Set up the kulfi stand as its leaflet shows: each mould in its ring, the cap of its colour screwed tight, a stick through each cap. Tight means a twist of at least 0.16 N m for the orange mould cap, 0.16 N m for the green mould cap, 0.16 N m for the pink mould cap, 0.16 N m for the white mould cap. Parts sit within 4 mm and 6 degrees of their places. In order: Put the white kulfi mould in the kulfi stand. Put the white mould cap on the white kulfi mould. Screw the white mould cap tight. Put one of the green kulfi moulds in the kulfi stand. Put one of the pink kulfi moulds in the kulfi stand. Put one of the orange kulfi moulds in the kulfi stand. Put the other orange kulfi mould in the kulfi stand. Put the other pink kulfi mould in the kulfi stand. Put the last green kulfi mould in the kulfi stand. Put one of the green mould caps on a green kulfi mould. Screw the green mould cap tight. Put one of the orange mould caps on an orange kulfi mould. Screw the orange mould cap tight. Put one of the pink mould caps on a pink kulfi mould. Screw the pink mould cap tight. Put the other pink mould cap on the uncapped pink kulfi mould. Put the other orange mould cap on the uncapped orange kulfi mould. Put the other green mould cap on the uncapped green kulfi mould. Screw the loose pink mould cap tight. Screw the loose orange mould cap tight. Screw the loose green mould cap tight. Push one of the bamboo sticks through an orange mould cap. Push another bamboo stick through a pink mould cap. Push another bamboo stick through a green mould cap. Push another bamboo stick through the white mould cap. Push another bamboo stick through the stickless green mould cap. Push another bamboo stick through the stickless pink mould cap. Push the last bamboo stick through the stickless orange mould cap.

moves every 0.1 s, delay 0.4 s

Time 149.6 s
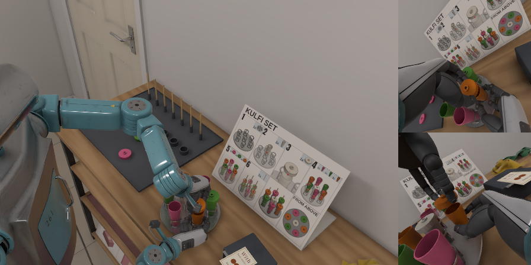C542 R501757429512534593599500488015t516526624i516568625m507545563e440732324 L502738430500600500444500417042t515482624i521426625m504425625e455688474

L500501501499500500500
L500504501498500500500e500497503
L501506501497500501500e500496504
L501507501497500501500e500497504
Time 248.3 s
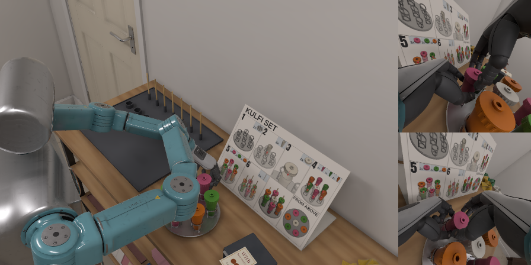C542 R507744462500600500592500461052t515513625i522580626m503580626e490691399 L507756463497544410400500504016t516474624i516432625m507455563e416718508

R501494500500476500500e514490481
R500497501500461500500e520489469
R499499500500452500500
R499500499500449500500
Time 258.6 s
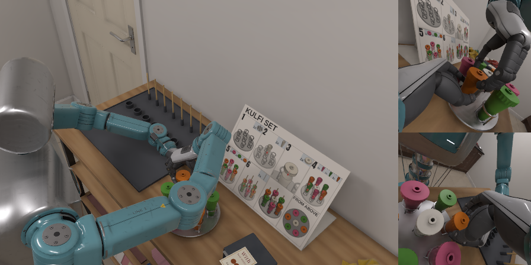C542 R489744464500600500404500527055t514512624i521582625m504582625e494692394 L489756466499534406400500501020t515478624i515430626m507457574e397723517

Rt500499500i500495500m501500500 Lt502477493i503523492
Rt501507499m500498499 Lt502478494i503522493m500500497
Rt501517497i500491498m500495498 Lt502477493i504523492m500500497
Rt502525495i500487497m500492498 Lt502478494m500500497
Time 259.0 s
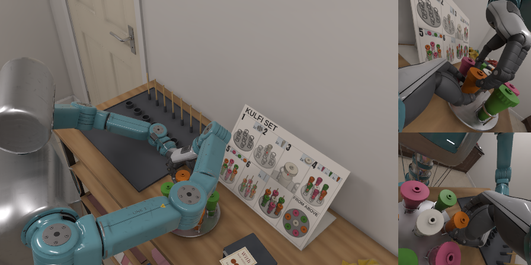C542 R489743464500600500404500527045t515517624i521577625m504577625e494692394 L489756466499534406400500501017t515477624i515432625m507457574e397723517

Lm500500497
Rt502524495i499485497m500491498 Lm500500497
Rt502523495
Lm500500497
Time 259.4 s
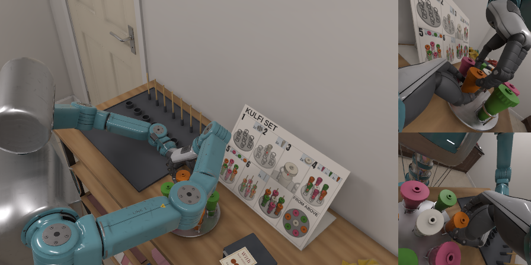C542 R489743464500600500404500527042t515518624i521575625m504576625e494692394 L489756466499534406400500501016t515476624i515433625m507457570e397723517

Rt501519496i500488498m501493499 L500501500
R500502500500502500500t501516497i500490498m501494499
R500502500500511500500 L500501500m500499498
R499503500500524500500e513502474
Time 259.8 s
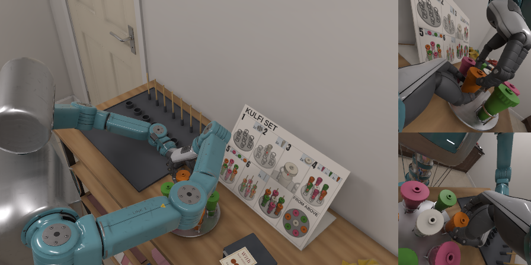C542 R489743464500600500404500527040t515519624i521574625m504575625e494692394 L489756466499534406400500501016t515476624i516433625m507457566e397723517

R500503500500539500500
R500503500500550501500
R500503500500550501500e515492460
R500503500501544501500t502518496i499489498m500493498
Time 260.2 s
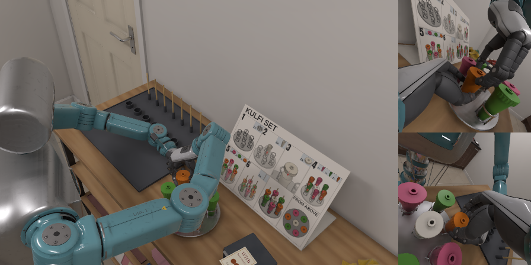C542 R489743464501600500407501538041t515519624i522574625m504575625e495692391 L489756466499534406400500501016t516476624i516433625m507456564e397723517

R500503501501541501500t502519496i499488498
R500503500500541501500t502521496m500492498e503491488
R500503500500541500500t502522495i499487497
R500504501501543500500 L500501500
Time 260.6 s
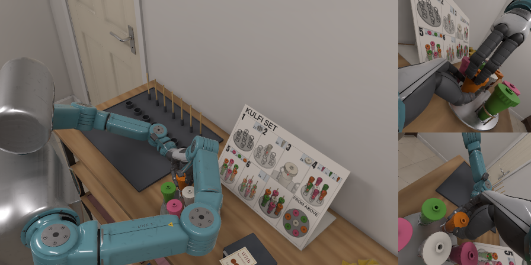C542 R489743464501600499451501587041t515519624i522574625m504575625e502690375 L490756466499534406400500501016t516475624i516433625m507456563e397723516

R500503501501546500500t502523495i499485497m500492498
R501503501501549500500
R501503501500553500500
R501503501500557500500e485509541
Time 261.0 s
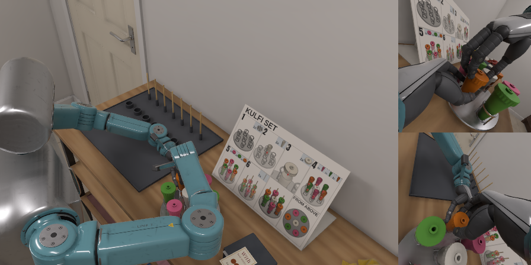C542 R488744464500600499508501600040t515519624i522574625m504575625e504685370 L489756466499534406400500501016t516475624i516433625m507456563e397723516

R502504501500558499500
R502503501500555499500t502516497i499490498m500494499
R501503500500545499500t501505500i500497500m500498500e479509535
R501503499499532499500t500499500i500501500m500501500e484501525
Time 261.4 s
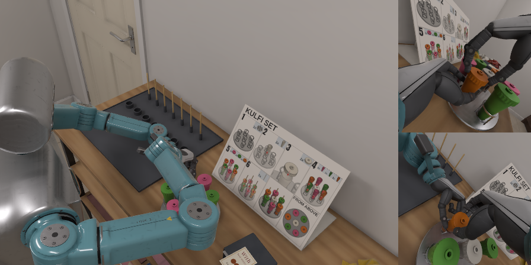C542 R489744465499600500572501569040t515519624i522574625m504575625e501689378 L489757466499534406400500501016t516475624i516433625m507456563e397723516

R500503499499517499500t500499500i500502500m500502500
R500503499t500499500i500502500m500502500
Rt500498500i500502500m500502500
R501499500500499500500t500495500i500505500m500505500
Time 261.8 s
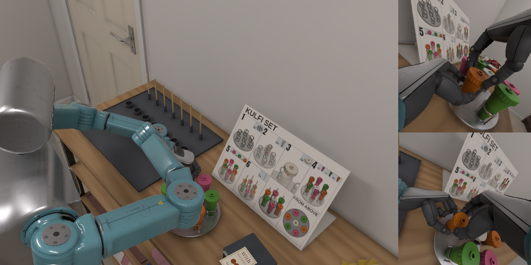C542 R489744465499600501600501505042t515518624i522574625m504575625e493692395 L489757466499534406400500501016t516476624i516433625m507456563e397723516

R500495500500493500500t500494500i500506500e505488496
R500492500500484500500t501497500i499504500e510484489
R500494500500468500500
R500498500500455500500
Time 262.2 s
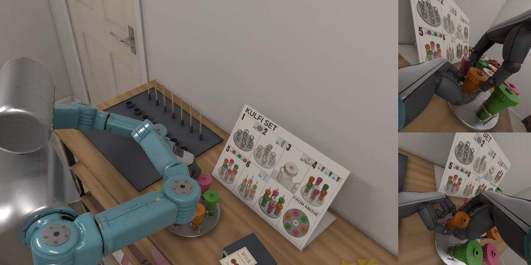C542 R489744465500600500600500496047t515516624i522577625m504578625e491692398 L489757466499534406400500501016t516476624i516433625m507456563e397723516

R499500499500449500500
R499500499500448500500
R499500499500448501500
R500500499500449501500
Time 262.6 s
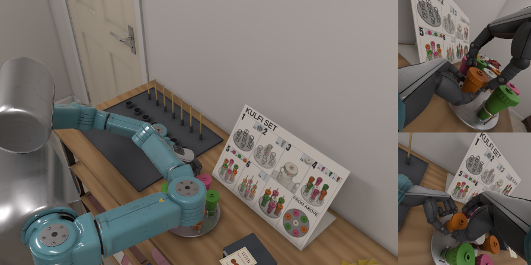C542 R489742465500600500596500529055t515512624i521582625m504582625e495688393 L489757466499534406400500501016t516476624i516433625m507456563e397723516

R501499499501453501500
R501499499501456501500e504492485
R501499499501459501500
R501500500501460501500
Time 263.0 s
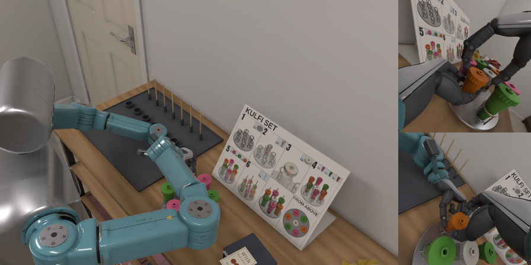C542 R488742465500600499549501587055t515512624i521582625m504582625e502686377 L489757466499534406400500501016t516476624i516433625m507456563e397723516

R501500500500460501500
R501500500500457500500
R501500500500454500500
R500500499500451500500
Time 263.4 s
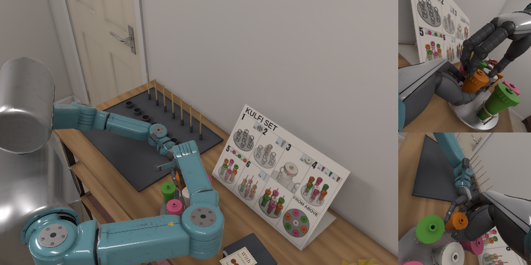C542 R489742464500600500488500599055t515512624i521582625m504582625e504684370 L489757466499534406400500501016t516476624i516433625m507456563e397723516

R500501499501450500500t500503500i500498500m500498500
R500503500501459500500t500506500i500495500m500495500
R500506500500473500500
R500506500499487499500t500505500i500495500m500495500
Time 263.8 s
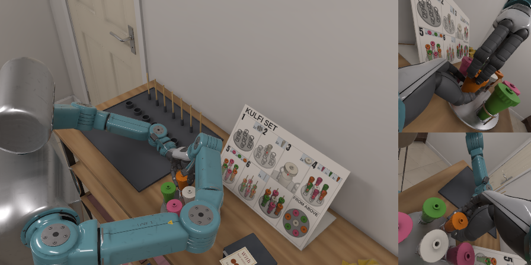C542 R489742464500600499431500572055t515512624i521582625m504582625e501690377 L489757466499534406400500501016t516476624i516433625m507456563e397723516

Rt500504500i500495500m500495500
R500501500499509499500t500499500i500495500m500495500
R500501500500521499500t500502500i500498500m501499500
R501502500500536500500t501512498i500494499m501497499e518502461
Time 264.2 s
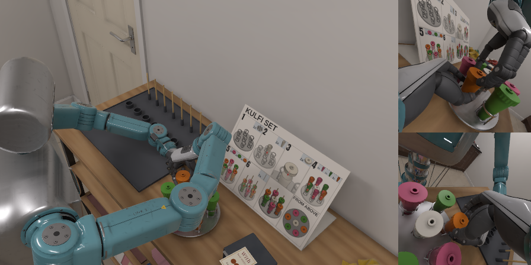C542 R489743464499600501404499529046t515516624i521578625m504578625e495692392 L489757466499534406400500501016t516476624i516433625m507456563e397723516

R501502500500549500500t502522495i500489497m501495498
R501501500500551500500t502525495i500486497m500492498
R500501500501547500500t502524495i499484497m500490498
R500501501501543500500e507483480
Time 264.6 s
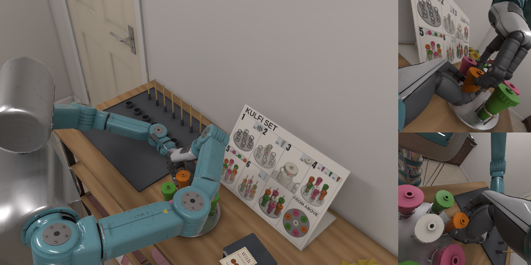C542 R489744464501600500411500546045t515516625i521575626m504576626e496693389 L490757466499534406400500501016t516476624i516433625m507456563e397723516

R500501500500541501500e504487488
R500501500500541501500i499484496
R500502501500542500500
R500502501500545500500
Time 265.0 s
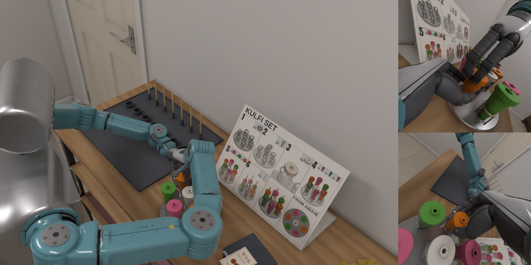C542 R489744464501600500463501593041t515519624i522575625m504576625e502690373 L489757466499534406400500501016t516475624i516433625m507456563e397723516

R500501501501549500500
R501501501500553499500
R501501502500556499500
R501502502500557500500e481509545
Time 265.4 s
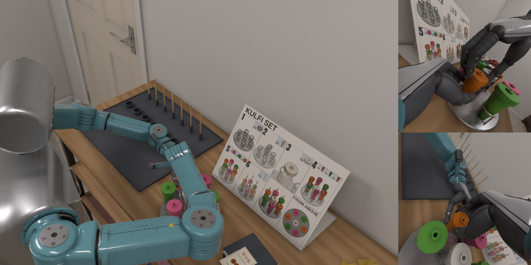C542 R488744464500600499522501598041t515519624i522574625m504575626e503686371 L489757466499534406400500501016t516476624i516433625m507456563e397723516

R501501501500555500500
R500501500499546500500
R500501499499533500500e483501528
R500501499499518500500
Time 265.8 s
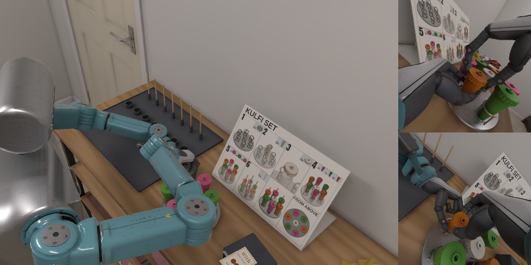C542 R489744465500600501584500554041t515519624i522574625m504575626e500691382 L489757466499534406400500501016t516476624i516433625m507456563e397723516

hold
R499501500499501500500
hold
Rt502518496i499489498m500493498
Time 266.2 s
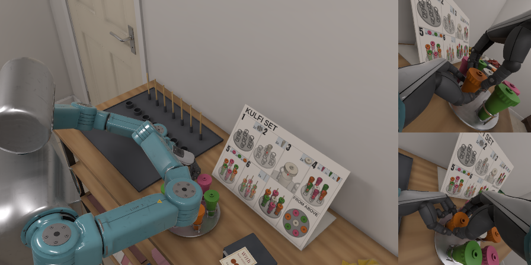C542 R489744465500600501600500498041t515518624i522574625m504575626e492693397 L489757466499534406400500501016t516476624i516433625m507456563e397723516

Rt501506499i500496499m500498499
Rt500499500i500501500m500501500
R500501500500500500500t500499500i500501500
Rt500498500i500502500m500502500
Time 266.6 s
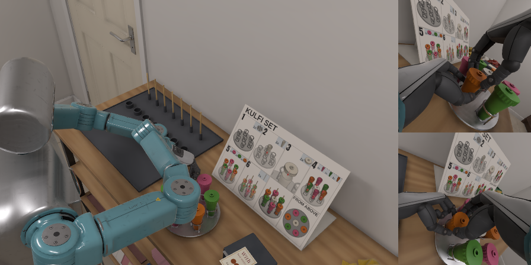C542 R489744465500600500600500495041t515518624i522574625m503575626e490693398 L489757466499534406400500501016t516476624i516433625m507456563e397723516

Rt500498500i500502500m500502500
Rt500494500i500505500m500506500
Rt500495500i499506500m501505500
Rt500497500m501503500
Ri499501500
R500499500500499500500
R500496500500493500500
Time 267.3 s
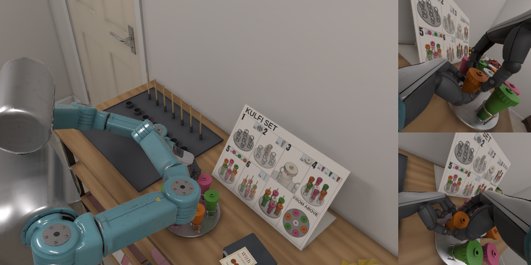C542 R489745465500600500600500495051t515513624i522579625m503580626e490693398 L489757466499534406400500501016t516476624i516433625m507456563e397723516

R500493500500485500500
R500495500500470500500e516489478
R500498500500456500500e521488466
R500500499500449500500
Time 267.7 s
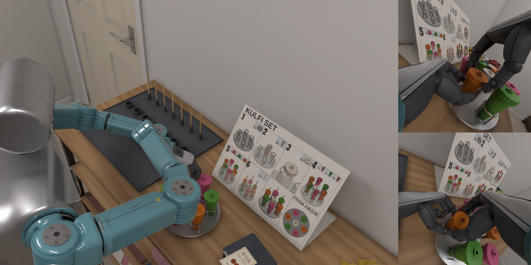C542 R489744465500600500600500497055t515512624i521582625m504582626e491693398 L489757466499534406400500501016t516476624i516433625m507456563e397723516

R499500499500448500500
R499500499500448501500e514493461
R499500499500449501500
R500500499501452501500
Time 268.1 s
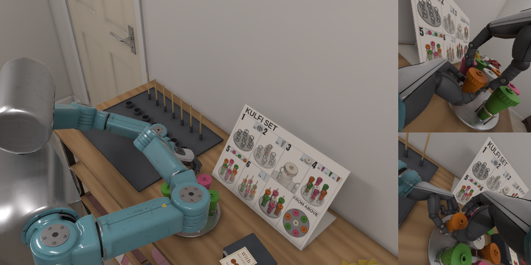C542 R489742465500600500589500545055t515512624i521581625m504582626e497689390 L489757466499534406400500501016t516476624i516433625m507456563e397723517

R501500499501456501500e505488484
R501499499501459501500
R501499500501461500500
R501500500500461500500
